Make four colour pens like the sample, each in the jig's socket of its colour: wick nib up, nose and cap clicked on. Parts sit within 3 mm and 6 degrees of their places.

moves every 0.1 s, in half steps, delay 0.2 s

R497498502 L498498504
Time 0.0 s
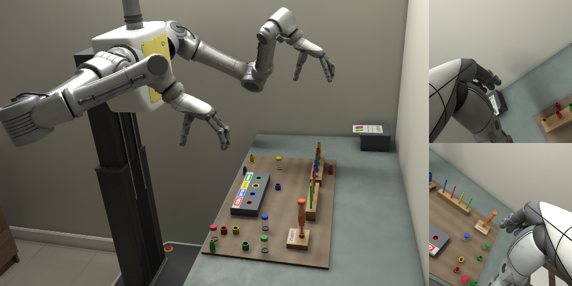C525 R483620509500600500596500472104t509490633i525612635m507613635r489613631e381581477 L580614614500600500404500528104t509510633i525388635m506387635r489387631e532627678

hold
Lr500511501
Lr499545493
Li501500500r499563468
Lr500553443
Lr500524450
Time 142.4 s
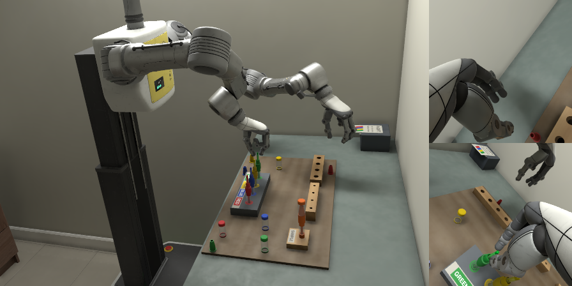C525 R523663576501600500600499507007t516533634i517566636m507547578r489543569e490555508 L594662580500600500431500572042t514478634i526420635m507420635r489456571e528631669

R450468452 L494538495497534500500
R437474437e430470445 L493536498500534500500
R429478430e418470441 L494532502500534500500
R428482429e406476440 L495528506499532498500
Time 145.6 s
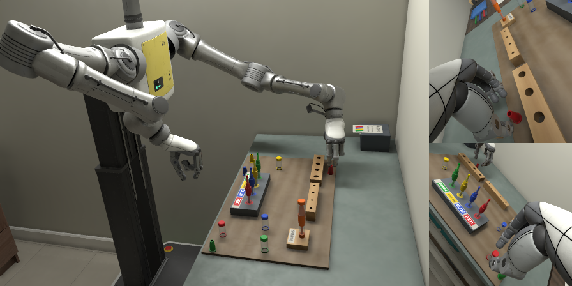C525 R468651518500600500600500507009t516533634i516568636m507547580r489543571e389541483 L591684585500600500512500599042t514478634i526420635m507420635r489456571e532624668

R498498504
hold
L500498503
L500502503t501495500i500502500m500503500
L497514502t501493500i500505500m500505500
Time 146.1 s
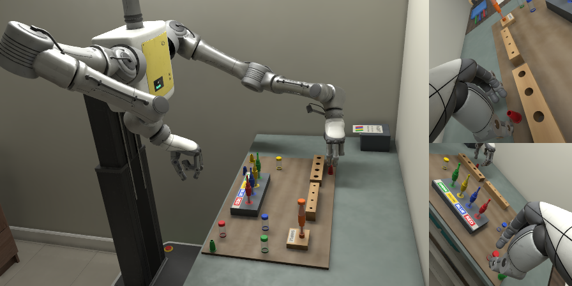C525 R468651519500600500600500507009t516533634i516568636m507547580r489543571e389541482 L591684586500600500512500599042t514478634i526420635m507420635r489456571e532624668

L497528502t501493500m500505500
L498536504t501494500i500505500m500505500
L498534504t501495500i500505500m500505500
L497526502t501496500i500505500m500505500
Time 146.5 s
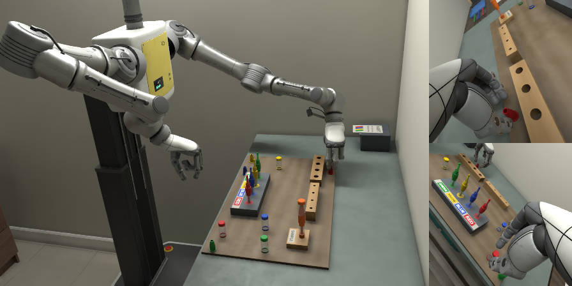C525 R468651519500600500600500507009t516533634i516568636m507547580r489543571e389541482 L591690586500600500512501599028t515471634i526426635m507426635r489456571e531625666

L498516501t501496500i500505500m500505500
L500506503t501495500i500505500m500505500
Lt501495500i500505500m500505500
Lt501495500i500505500m500505500
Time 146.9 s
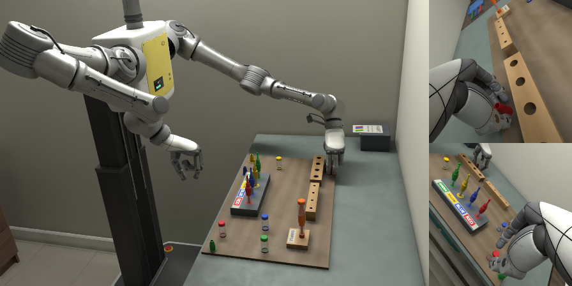C525 R468651519500600500600500507009t516533634i516568636m507547580r489543571e389541482 L591694585500600500512500599017t516465635i526432635m507432635r489456571e530626664

Lt501495500i499505500m500505500
Lt500499500i499501500m500501500
Lt501495498i499502499m500502499r500500499
Lt501490496i499504498m500504497r500500497
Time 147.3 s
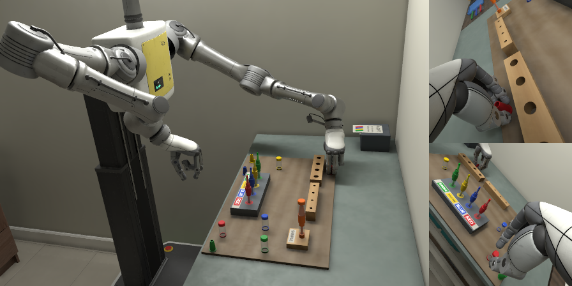C525 R468651519500600500600500507009t516533634i516568636m507547580r489543571e389541482 L591694585500600500512501599010t516463635i526436636m507436636r489456571e530626664

Lt501489496i499505498
Lt501490497i499506498m500505498r500500497
Lt501490497r500500497
Lt500490497r500500497
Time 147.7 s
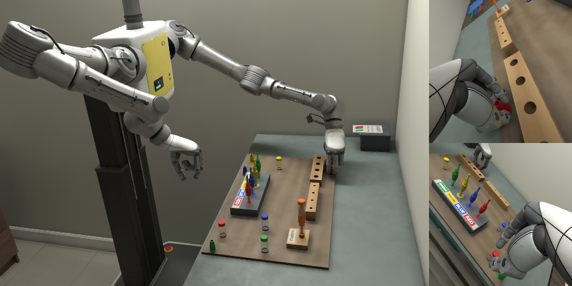C525 R468651519500600500600500507009t516533634i516568636m507547580r489543571e389542482 L591694586500600500512500599009t517461634i526436635m507436635r489456568e530626664

Lt500490497r500500497
Lt500490497r500499497
Lt500490497r500499497
Lt500490497r500499497
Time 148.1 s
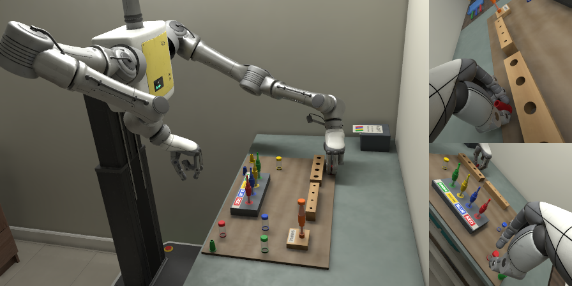C525 R468651519500600500600500507009t516533634i516568636m507547580r489543571e389541482 L591694585500600500512500599009t517461634i526436635m507437635r489456564e530626664

Lt500490497
L497492502t500490497r500499498
L497476502t500490497
L489458498500496500500t500490497r500498499
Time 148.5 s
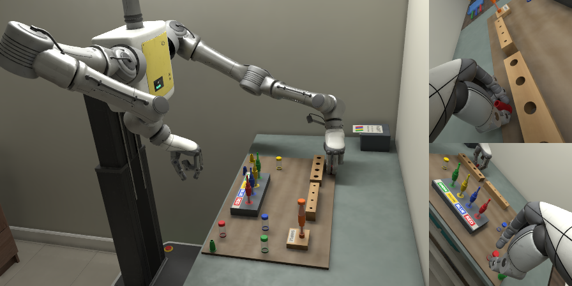C525 R468651519500600500600500507009t516533634i516568636m507547580r489543571e389541482 L591694585500600500512500599009t517461634i526436635m507437635r489455561e530626664

L468436486500492500500t500490497e506502538
L447424475500488500500t500490497
L430428465500484500500t500491497
L420438455498484501500t500491497
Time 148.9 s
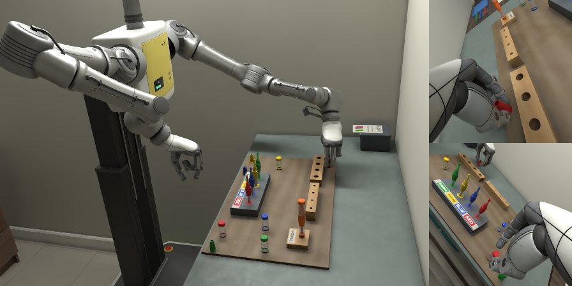C525 R468651519500600500600500507009t516533634i516568636m507547580r489543571e389541482 L585681582500600500506500600009t517461634i526436635m507437635r489453560e531627672

L413448449498484501500t500490497
L411454449498482501500t500490497
L408460448498482501500t500490497i499505499
L406464450498482501500t500490497
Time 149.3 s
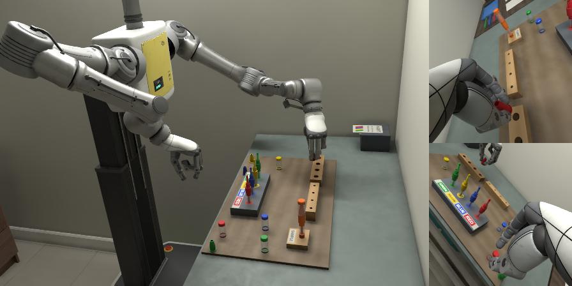C525 R468651519500600500600500507009t516533634i516568636m507547580r489543571e389542482 L567669571501600499493501600009t517461634i526436635m507437635r489453560e528632674

L408468448498482501500t500490497
L407472447498482501500t500490497
L405474445500484500500t500490497e486506453
L404478446500484500500t500491497e507480458
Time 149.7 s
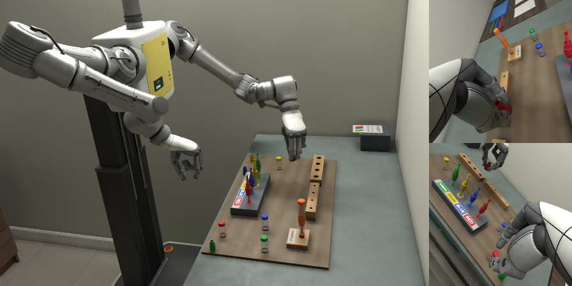C525 R468651519500600500600500507009t516533634i516568636m507547580r489543571e389542482 L547662559500600498479502598009t517461634i526436636m507437635r489453560e522638666

L404482446500484500500t500491497e500482453
L405488448498484501500t500491497e478502439
L405492448498484501500t499491497
L414494454497488500500t499491497
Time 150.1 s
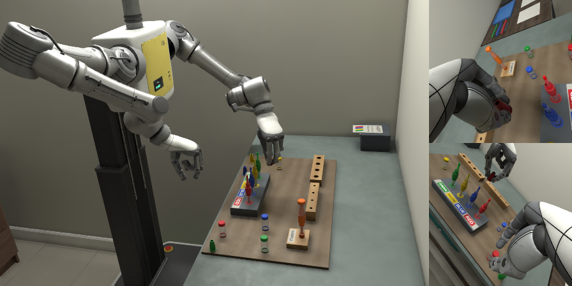C525 R468651519500600500600500507009t516533634i516568636m507547580r489543571e389542482 L526659546501600498467502594009t517461634i526436636m507437635r489453560e520636655

L437498464499492498500t499491497
L460502479500494500500t499491498
L482500493t499491498
Lt499490497
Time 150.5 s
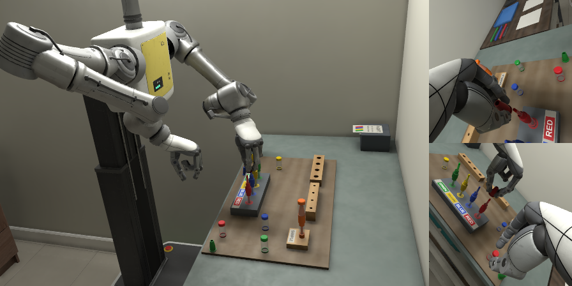C525 R468651518501600500600500507009t516533634i516568636m507547580r489543571e389542482 L512658538501600498460502592009t517462634i526436636m507437635r489453560e513639645

Lt499490497
Lt499490497
L498502504t499491497
L500512503t499491497
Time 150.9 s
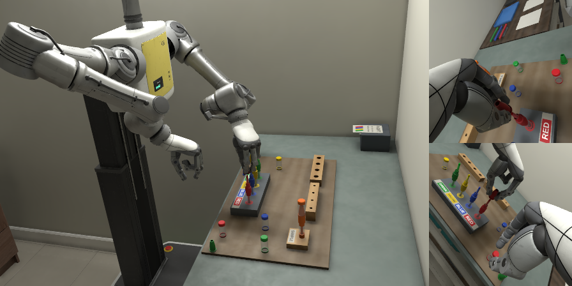C525 R468651519500600500600500507009t516533634i516568636m507547580r489543571e389542482 L511659538501600498460502591009t517461634i526436636m507437635r489453560e513639645

L500522503t499491497
L500532503t499490497
L500538503t499490497
L498534504t499491497
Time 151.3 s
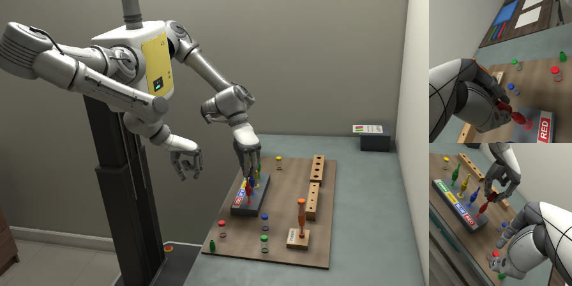C525 R468651519500600500600500507009t516533634i516568636m507547580r489543571e389542482 L511664538501600498460502591009t517462634i526436636m507437635r489453560e512641646

L497524502t499491497
Lt499491497
Lt499491497
L500498503t499491497
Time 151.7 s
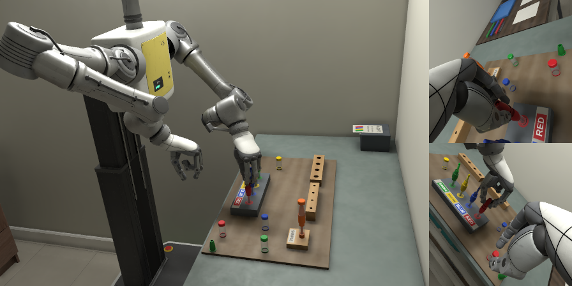C525 R468651519500600500600500507009t516533634i516568636m507547580r489543571e389542482 L511669538501600498460502591009t517462634i526436636m507437635r489453560e510643647

Lt499491497
Lt499491497m499504498
Lt499490497
L498504504t499484495i499508497m499507497r500501501
L497510502t500481493i499510496m500508496
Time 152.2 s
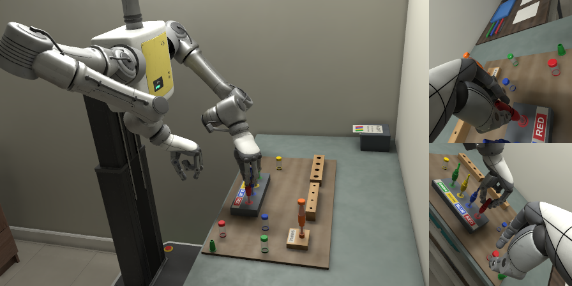C525 R468651519500600500600500507009t516533634i516568636m507547580r489543571e389542482 L511669538501600498460502591009t517461634i526436636m506437635r489453560e510643647

L498512501t500482493
L500512503t499482494r500500499
L500510503t499483494
L498514504t499483494
